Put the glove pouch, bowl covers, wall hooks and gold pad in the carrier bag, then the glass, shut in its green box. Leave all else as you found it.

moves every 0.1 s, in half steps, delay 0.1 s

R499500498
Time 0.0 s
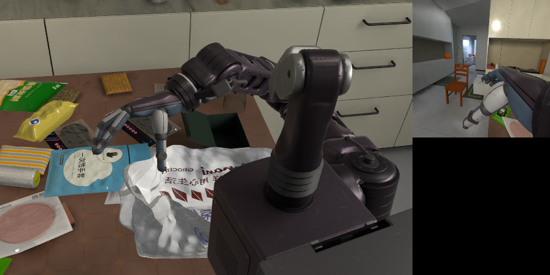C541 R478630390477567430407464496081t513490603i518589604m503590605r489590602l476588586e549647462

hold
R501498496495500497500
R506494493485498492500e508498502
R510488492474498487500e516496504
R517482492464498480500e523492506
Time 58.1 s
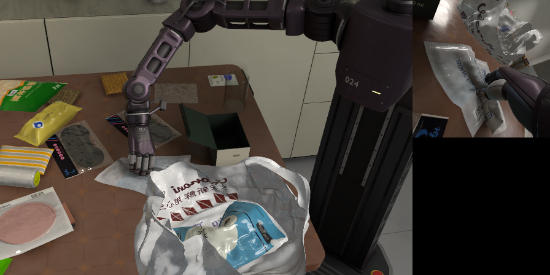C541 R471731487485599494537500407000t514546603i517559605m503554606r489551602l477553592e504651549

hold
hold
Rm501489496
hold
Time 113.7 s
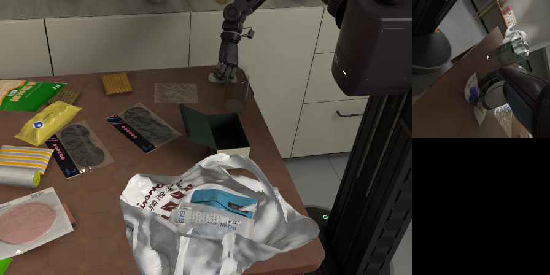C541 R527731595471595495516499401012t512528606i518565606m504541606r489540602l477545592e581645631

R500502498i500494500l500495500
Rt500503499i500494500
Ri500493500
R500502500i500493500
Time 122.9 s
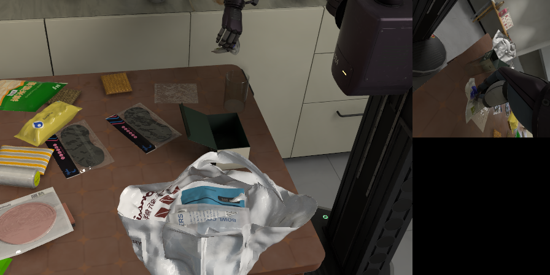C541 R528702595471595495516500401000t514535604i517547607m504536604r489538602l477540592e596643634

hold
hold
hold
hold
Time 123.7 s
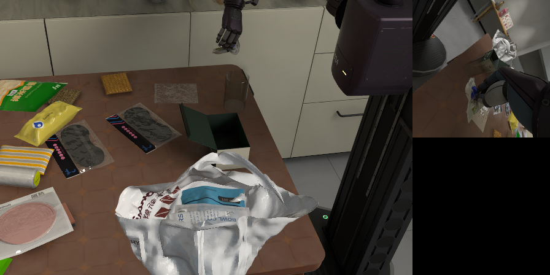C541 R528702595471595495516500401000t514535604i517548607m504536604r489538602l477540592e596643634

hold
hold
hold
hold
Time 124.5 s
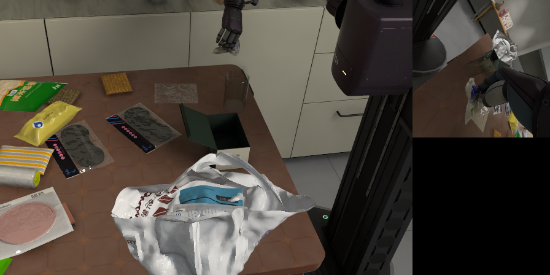C541 R528702595471595495516500401000t514536604i517548607m504535604r489538602l477540592e596643634

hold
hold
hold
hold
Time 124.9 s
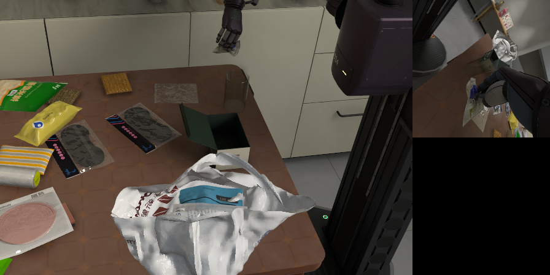C541 R528702595471595495516500401000t514536603i517548607m504535603r489538602l477540592e596643634

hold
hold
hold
R498490491
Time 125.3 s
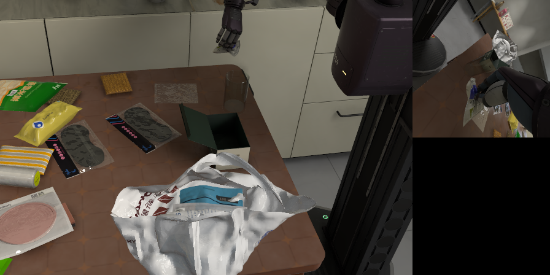C541 R528702595471595495516500401000t514536603i517548607m504535603r489538602l477540592e596643634

R496478484
R493462471
R489448460
R485438438499502498500
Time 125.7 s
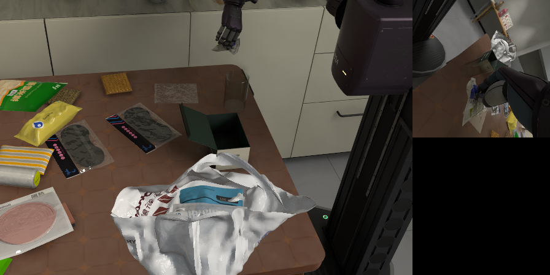C541 R527697592471596495516500401000t514536603i517548607m504535603r489538602l477540592e595643634

R481436421499504498500
R476446401497508497500
R473458388497512497500
R470470373495514495500
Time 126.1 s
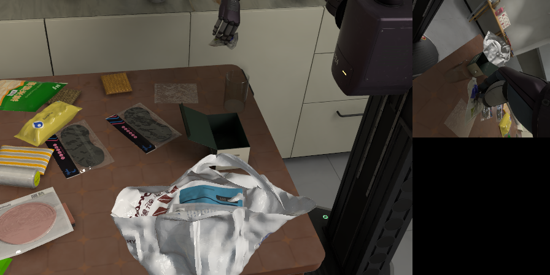C541 R523686576472596495513499401000t514536603i517548607m504535603r489538602l477540592e584640632

R468478366493516494500
R467482364493516494500
R467482362493518494500e390472447
R468482360493518494500e389468435
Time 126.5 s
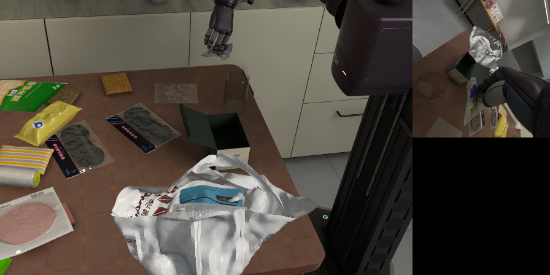C541 R516681551476597495502495400000t514536603i517548607m504535603r489538602l477540592e563636625

R468482360493518494500e392466423
R467482362493518494500e397472412
R469484364493516494500e407472404
R473486363493518496500e416478398
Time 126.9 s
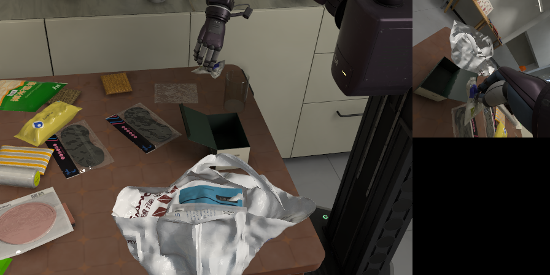C541 R510678524480598494489492401000t514536603i517548607m504535603r489538602l477540592e542630608

R477488362493518496500e427478391
R485492364493518496500
R489494363493518494500
R496498363493518494500
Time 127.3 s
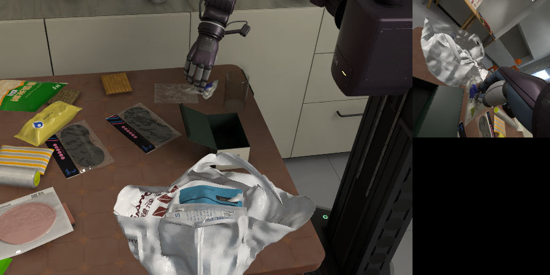C541 R506676497483598492478488403000t514536603i517548607m504535603r489538602l477540592e529627585

R498498363493518494500
R500500364493518496500e475504372
R500500364493518496500e485506370
R500500362495518497500e497506367
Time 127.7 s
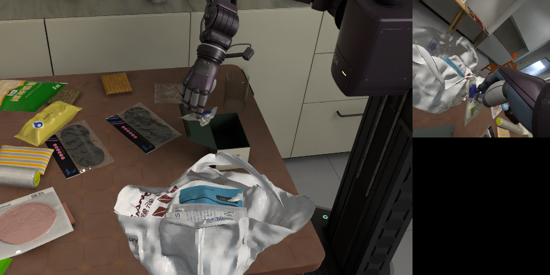C541 R505675471487599490466486407000t514536603i517548607m504535603r489538602l477540592e523627560

R498500361495518495500e508512364
R499502366495518497500e517526368
R499508374493516496500e525542378
R498522392495514497500e530554392
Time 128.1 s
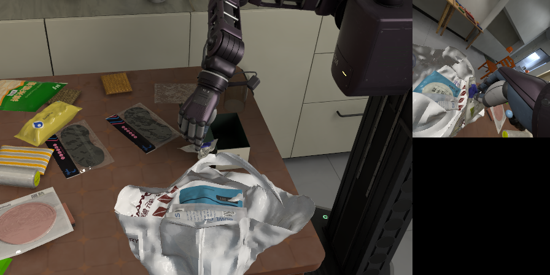C541 R505676444490599488455484412000t514536603i517548607m504535603r489538602l477540592e526632534

R499542415497512497500e530562413
R499566446496508499500e524566444
R499584471498506501500e519568468
R496598491e515576483
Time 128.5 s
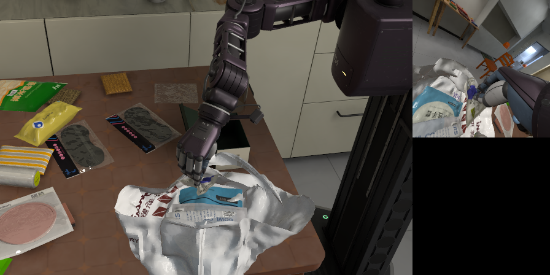C541 R505685429492599486449483416000t514536603i517548607m504535603r489538602l477540592e531644521

R499602498
R500594502
R502586500
R502574500e520558495
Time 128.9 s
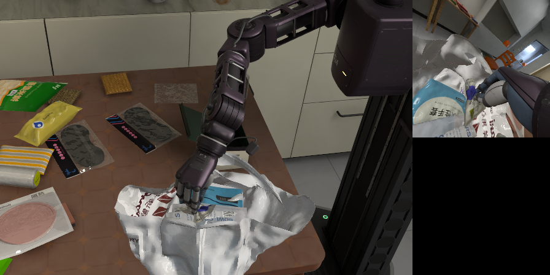C541 R504704428491599486448483416000t514536603i517548607m504535603r489538602l477540592e534657519

R502562500e520552495
R502550500
R502538500
R502526500
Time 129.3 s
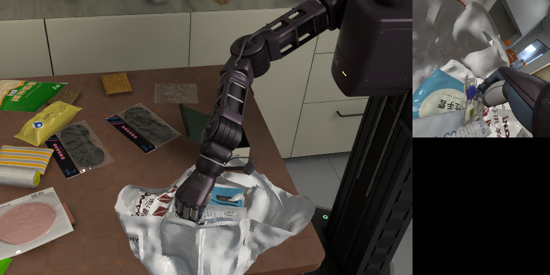C541 R505716428491599486448483416000t514536603i517548607m504535603r489538602l477540592e537665518

R500516500
R500508500
R502502500
hold
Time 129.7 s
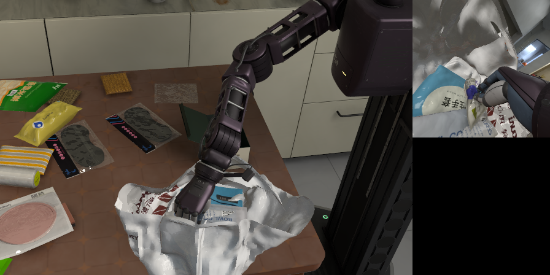C541 R504719428490599486448483416000t514536604i517548607m504535603r489538602l477540592e538666517

hold
hold
hold
hold
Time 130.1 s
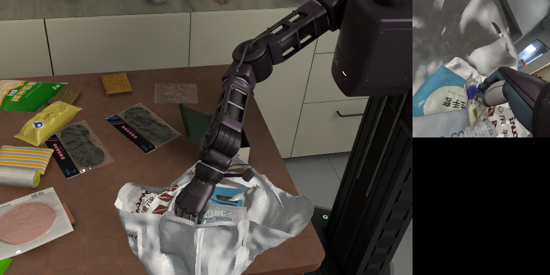C541 R504719428490599486448483416000t514536604i517548607m504535603r489538602l477540592e538666517

R501498502
hold
hold
R502500500
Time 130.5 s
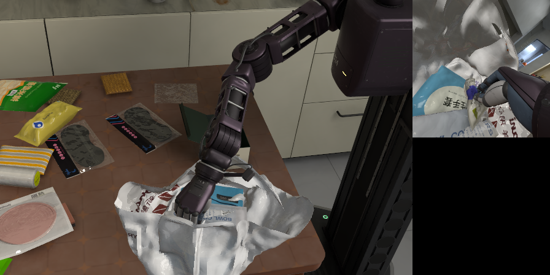C541 R504719428490599486448483416000t514536604i517548607m504535603r489538602l477540592e538666518

hold
hold
hold
hold
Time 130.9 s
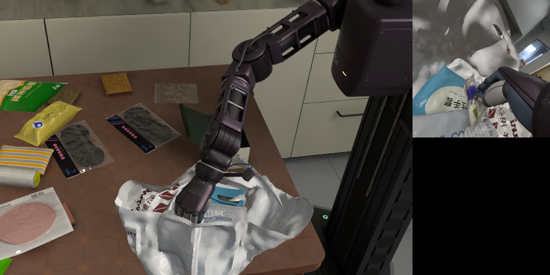C541 R504719428490599486448483416000t514536604i517548607m504535603r489538602l477540592e538666518

hold
hold
hold
hold
